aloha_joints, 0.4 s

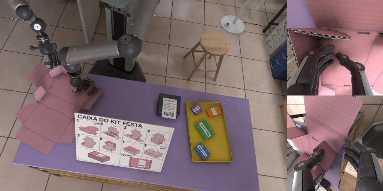R joints 75 61 -112 124 -29 -28 -73, 456 -161 858, 37 37 -85, -80 -33 -50, 51, tips 0 -37 145, 23 31 146, 0 31 147, -23 31 147. L joints 83 14 -108 87 -70 -6 -18, 503 46 841, 0 1 -100, 100 -2 0, 3, tips 0 11 145, 23 -10 147, 0 -10 147, -23 -10 147. Torso joints 785. Base. Camera 907 504 1899, -44 -10 -89, -41 91 10
[1.450, 0.252, -1.881, 1.520, -1.230, -0.106, -0.322, 0.02, 0.000, 0.011, 0.145, 0.023, -0.010, 0.147, 0.000, -0.010, 0.147, -0.023, -0.010, 0.147, 1.315, 1.064, -1.949, 2.162, -0.501, -0.488, -1.269, 0.40, 0.000, -0.037, 0.145, 0.023, 0.031, 0.146, 0.000, 0.031, 0.147, -0.023, 0.031, 0.147, 0.785, 0.000, 0.000, 0.000]

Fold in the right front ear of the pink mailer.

[1.440, 0.244, -1.889, 1.507, -1.221, -0.111, -0.329, 0.08, 0.000, 0.016, 0.147, 0.023, -0.010, 0.147, 0.000, -0.010, 0.147, -0.023, -0.010, 0.147, 1.430, 0.814, -1.861, 2.008, -0.906, -0.228, -0.555, 0.31, 0.000, -0.029, 0.143, 0.023, 0.027, 0.145, 0.000, 0.027, 0.146, -0.023, 0.027, 0.146, 0.784, 0.000, 0.000, 0.000]
